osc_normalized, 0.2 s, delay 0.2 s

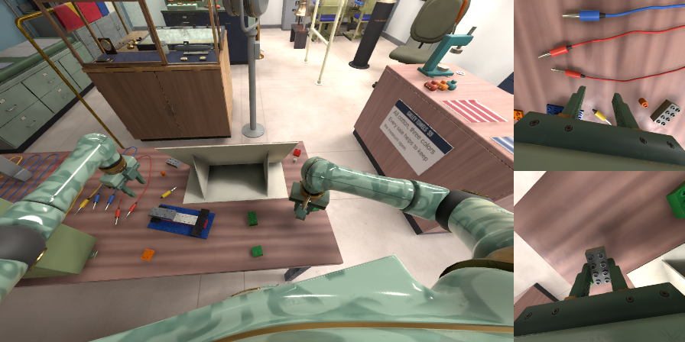R 347 -232 55, 0 0 -100, 52 86 1, 30. L 568 347 63, 0 0 -100, 91 -41 -1, 49. Base. Camera 124 -17 614, 60 -14 -79, -23 -97 0

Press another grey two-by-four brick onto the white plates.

[0.000, 0.000, 0.000, 0.000, 0.000, 0.000, 0.99, 0.002, -0.001, -0.001, 0.000, 0.000, 0.000, 0.11, 0.145, 0.097, -0.092]
